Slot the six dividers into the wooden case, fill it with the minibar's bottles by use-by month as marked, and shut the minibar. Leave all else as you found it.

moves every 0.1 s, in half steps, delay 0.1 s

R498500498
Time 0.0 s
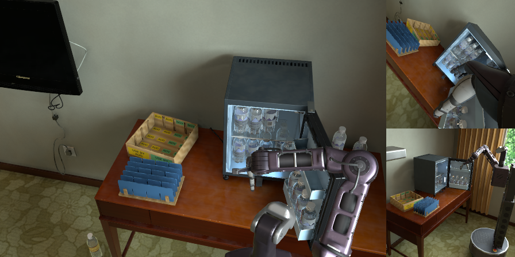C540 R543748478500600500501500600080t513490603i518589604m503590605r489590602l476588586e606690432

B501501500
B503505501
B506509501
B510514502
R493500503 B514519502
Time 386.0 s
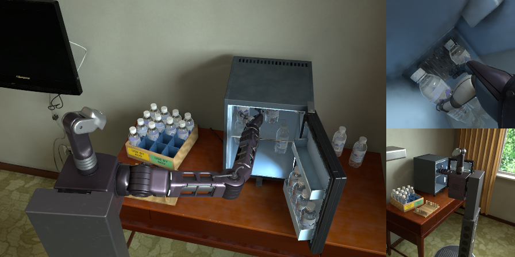C540 R555765590461507592592500539067t512499604i520579605m505579605r492534555l482533550e525758480

R486502520
R484502526
R483500528
R485498526
R486498522
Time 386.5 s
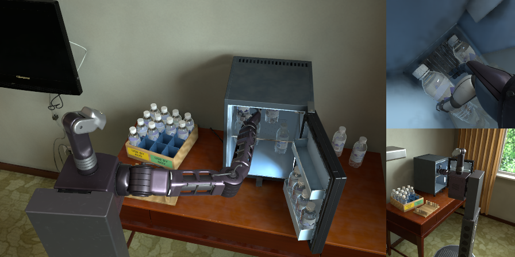C540 R552766597461507592592500539067t512499604i520579605m505579605r492534555l482533550e524760485

R490498512
hold
hold
hold
Rt500505500i500494500m500495500
hold
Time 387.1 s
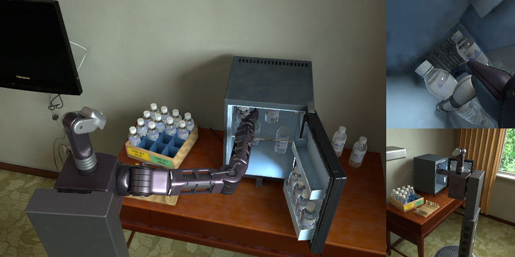C540 R552766598461507592592500539065t512500604i520577605m505578605r492534555l482533550e523760487

Rt500505500i500495500m500495500
Rt500505500i500494500m500495500
Rt500505500m500495500
Rt500505500i500499500m500495500
R496498499t500504500i500498500m500499499
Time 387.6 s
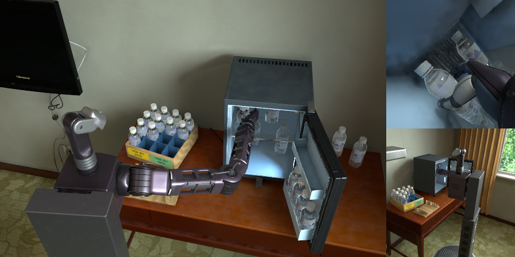C540 R552766598461507592592500539053t512506604i520572605m505572606r492534555l482533550e523760487

Rt501511500i499494500m500496499r500500499l500500498
Rt501519498i499490499m500492498r500500497l501500498
Rt501521498i499489500m500490499l501500498
R499496494t501521497i499488499r500500498l501500498
R501490484m500490498r500500498
R505488468t502521497m500490498r500500498l500500498
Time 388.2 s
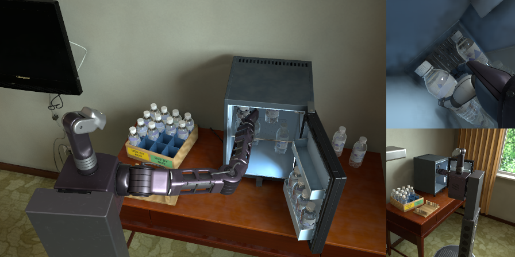C540 R552766598461507592592500539050t512508604i520571605m505571605r492534552l483533547e524760486

R510490453r500500498l500500498
R514492443
R514492440t504521497r500500498l500500498
R509496449
R504502466
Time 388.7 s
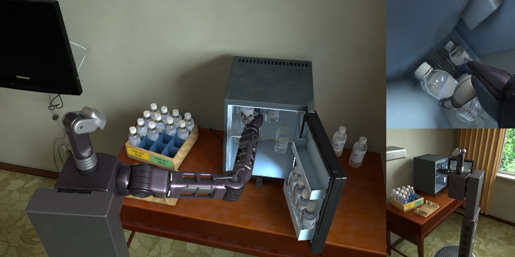C540 R556765584461507592592500539050t511507604i520570605m505570605r492534549l482533544e526757474

R499504482t504521497r499501499l500501499
hold
R496498497
hold
Rt504521497r500501499l500501499
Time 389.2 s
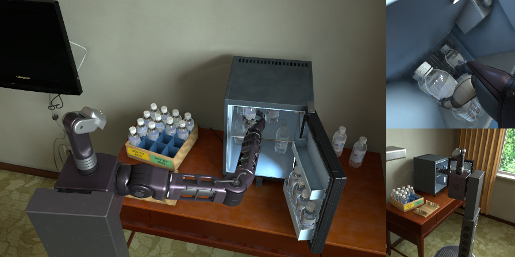C540 R557765582461507592592500539050t512507604i520570605m505570605r491535548l482534543e526757472

Rt503516499i500492500m500493499l500501500
Rt501505500i500497500m500498500
R496498497t500499500i500501500m500501500r500499501l500499500
Rt500497500i500503500m500503500l500499500
Rt500496500i500505500m500505500
Rt501491500i500511500m500510500r500500502l501499503
Rt501493500i500508500m500507500r500501504
Rt501496500i500503500r500500504l500501504
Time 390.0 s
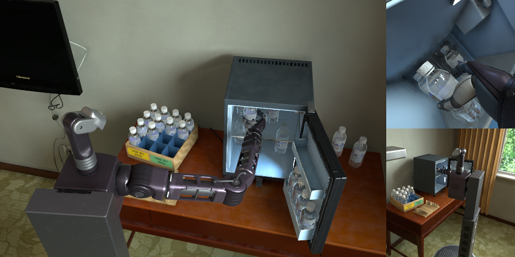C540 R557765582461507592592500539070t512498604i520581606m505580605r492534550l482533545e526757472

Rt501500500r500500503l500500504
hold
R496498497r500500502
R499488494l500500501
R499478492500502500500
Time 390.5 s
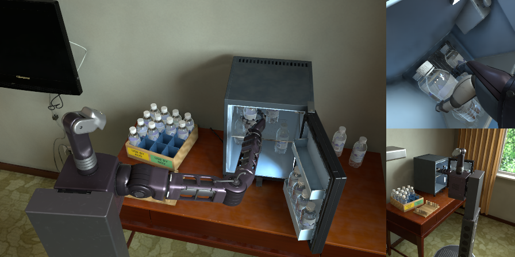C540 R557765582461507592592500539070t513498604i520581606m505581605r492534554l482533549e526756471

R497466493498510500500r500500501
R493462495494516499500e492532488
R490454496490524496500e488540496
R490448496490528496500e488540510
R492452499492526497500
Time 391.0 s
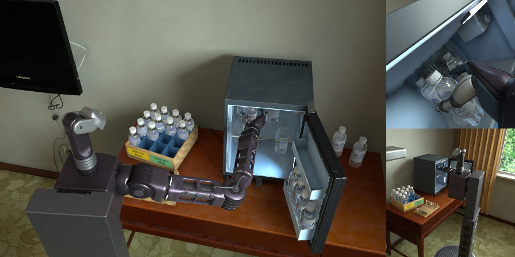C540 R557756581474512596596500526070t513498604i520581606m505581605r492534555l482533550e524763470

R494466499494520499500
R496480499498512500500
hold
hold
hold
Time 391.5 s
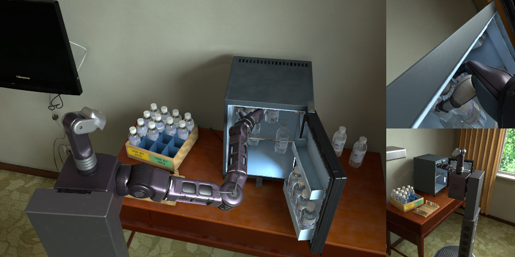C540 R556750581486515598599500514070t513498604i520581606m505581605r492534555l482533550e523766473

hold
hold
R496500501
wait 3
R496500512t500512500i500489500m500488500
R494500521498502500500
R495498517t500511500i500490500m500489500
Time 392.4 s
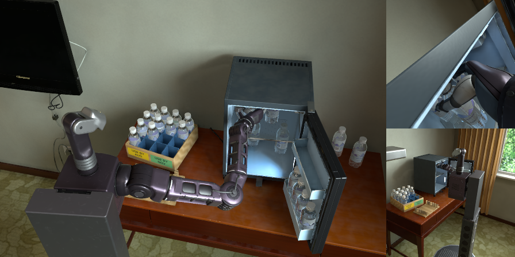C540 R556750582486515598599500514058t513504605i520574606m505574605r492534555l482533550e523767475

Rt500504500i500497500
Rt500501500i500500499m500499500
Rt500506499i500497499m500497499
Rt500502500m500499500
Rt500506499i500496500m500496499
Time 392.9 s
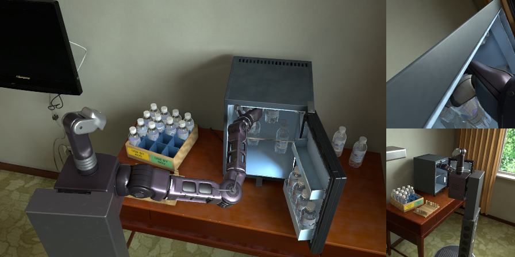C540 R556750584487516598599500513040t513514604i520567605m505566605r492534555l482533550e523767476

Rt500504500i500496500m500496500
Rt500504500i500496500m500496500
Rt500503501i500496501m500496501
Rt500503500i500496500m500496500
Rt500504500i500495500m500495500
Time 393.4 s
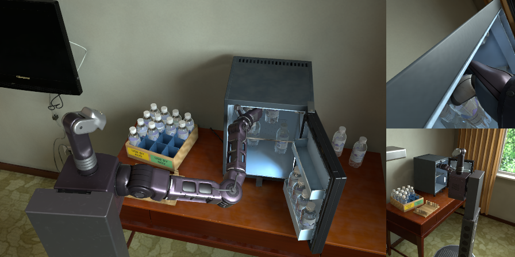C540 R556750584487516598599500513029t513519605i520561605m505560605r492534555l482533550e523767476

Rt500504500i500497500m500495500
Rt500499500i501500500m500495500
Rt500506499i500497499m500498499
Rt501514496i499493498m500496497r500500498l501500498
Rt502521494i499491498m500493497
R496498497i499491498m500492497r500500498
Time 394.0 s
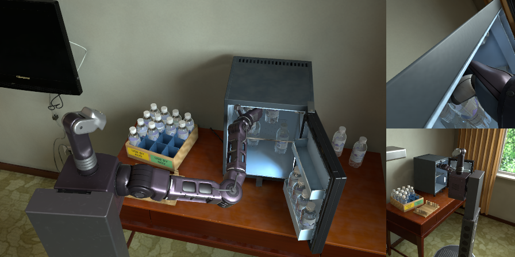C540 R556750584487516598599500513024t513521604i520559605m505557605r492534554l482533549e523767476

R494494485i499490498m500491497r500500498l501500498
R493490468r500500498
R487490445r500500498l500500498
R482492428
R480492415r500500498l500500498
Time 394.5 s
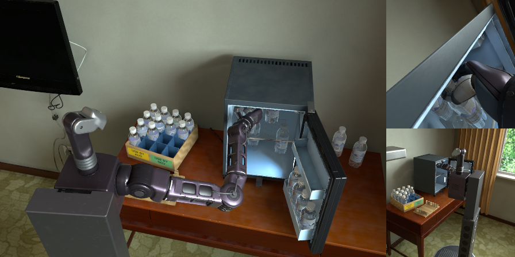C540 R554749574487516598599500513023t511522604i520558605m506557605r492534551l482533546e523768467

R481494410e480526424
R482494404498500498500
R480494403496500497500t504518495r500501498l500501499
R481494420494498499500
R486496441
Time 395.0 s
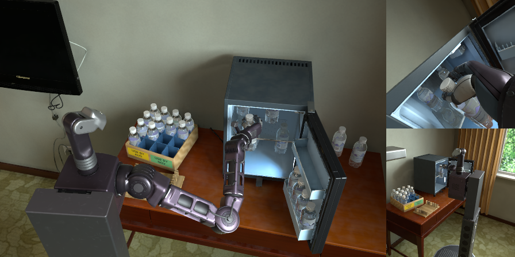C540 R550749552487518598599500513023t512522604i520558605m506557605r492535549l482534544e516775448

R493496468
R495498491m499491497r499501499l500501499
hold
hold
hold
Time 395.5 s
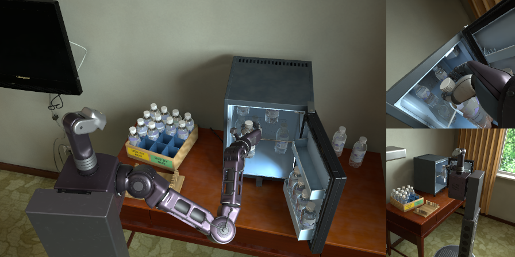C540 R549749546486519597599500514023t512521604i520558605m505557605r491536547l482535543e515776445

R477504504500492500500e499496494
R452512508500484500500e494500487
R428520516502478500500e492506487
R413524524502472500500e491508490
R405528533502472500500e494510499
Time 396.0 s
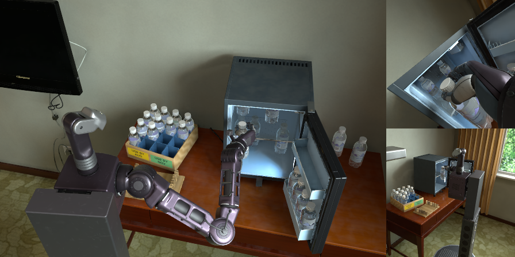C540 R536753549472518594596500528023t512522604i520558605m505557605r491536547l482535543e513777443

R407530537502476500500
R407532545504478501500
R410530550504482501500
R413530556502486498500
R417532561502490500500
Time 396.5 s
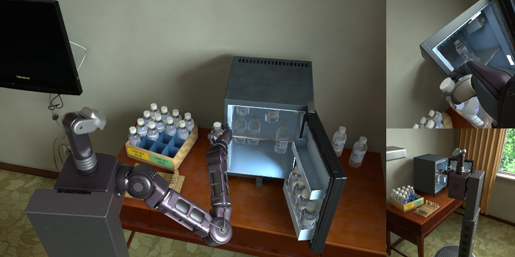C540 R515760560457515589590500544023t512521604i520558605m505556605r491536547l482535543e511785451

R418532563502492500500
R418532565502492500500t504518494
R420532564502494500500e462546571
R420532564504494501500e454544567
R418532563504492501500
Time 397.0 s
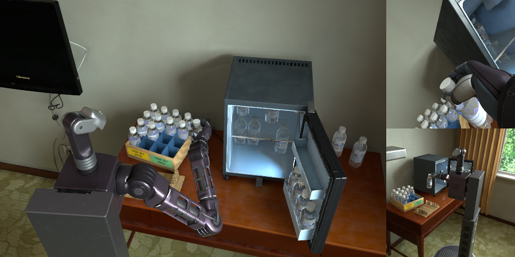C540 R492770578450513586587499550023t513522604i520559605m505556605r491536547l482535543e501798470

R418530563502492500500
R418530563502494500500
R421532562502494500500
R423532562502494500500
R429530561502494500500
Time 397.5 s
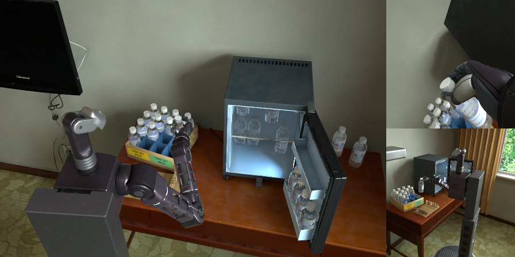C540 R473777593445511583583498555023t513522604i520559605m505556605r491536547l482535543e484806486

R442524557502496500500e453506549
R454520555
R465516549
R473512542
R478508533
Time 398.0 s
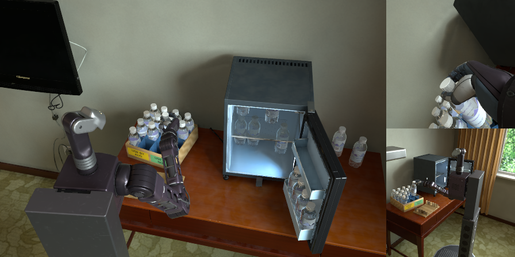C540 R460783607443510582582498557023t513522604i520559605m505556605r491536547l482535543e473807498

R484506524
R490502512
hold
hold
hold
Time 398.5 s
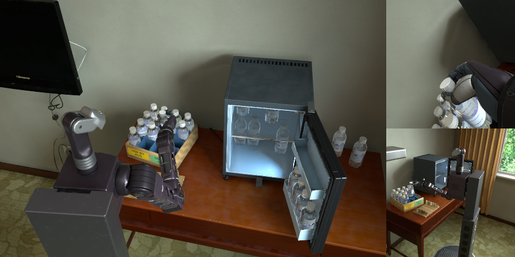C540 R457785612444510582582498557023t513522604i520559605m505556605r491536547l482535543e470806501

hold
Rt502517495
R499496496
hold
hold
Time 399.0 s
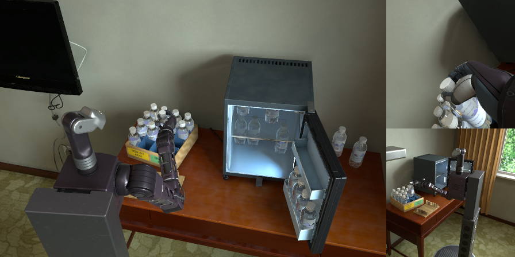C540 R458785612444510582582498557023t513522604i520559605m505556605r491536547l482535543e470807501

hold
R498498498
hold
R498502500
R496502501
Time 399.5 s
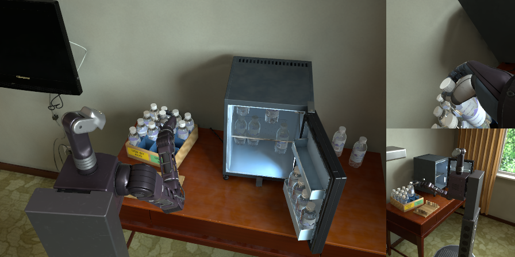C540 R458785612444510582582498557023t513522604i520559605m505556605r491536547l482535543e470807501

R496504501
R496504501
R496504499
R496504497
R499506496
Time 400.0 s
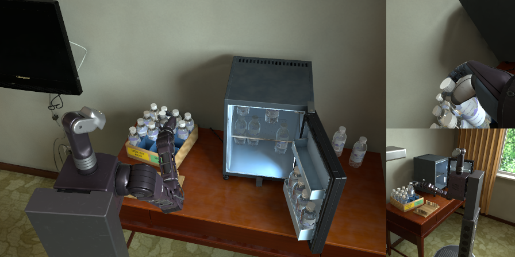C540 R457786613444510582582498557023t513522604i520559605m505556605r491536547l482535543e469807501

R499508494
R499508492
R499508492
R499508494
R499506494
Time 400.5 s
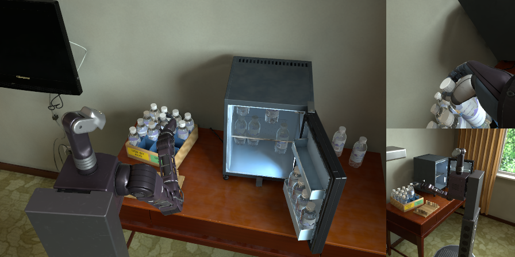C540 R458790611444510582582498557023t513522604i520559605m505556605r491536547l482535543e469808499

hold
R498498498
hold
hold
R495512507496500497500
R491528515492500497500
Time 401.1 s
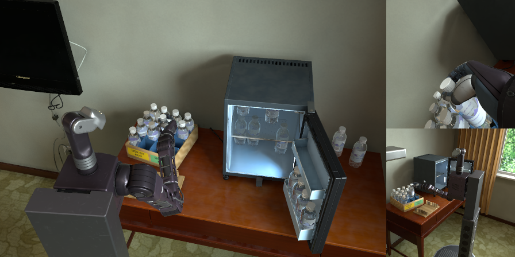C540 R458790611444510582582498557023t513522604i520559605m505556605r491536547l482535543e469808499

R492544513492500499500
R495554507
R496558499498500500500
R496554497
R498542498
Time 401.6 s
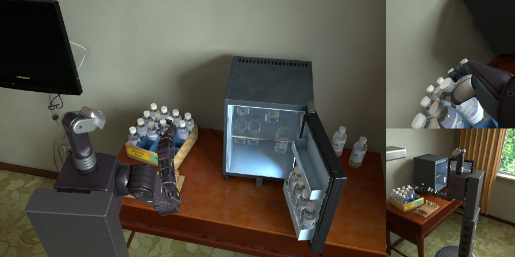C540 R457804614444514581582500557023t513522604i520559605m505556605r491536547l482535543e465809498

R498530498
R498514498
hold
hold
R498498498t503513497i499492498m500493497
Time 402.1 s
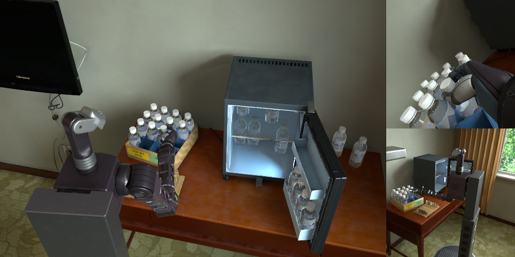C540 R457809614444515581582500557023t513522604i520559605m505556605r491536547l482535543e464809498

Rt501504499i500497499m500498499
Rt500499500i500501500m500501500
Rt500498500i500504500m500503500
Rt500496500i500505500m500505500
R498498498t500492500i500508500m500510500r500500501l501498502
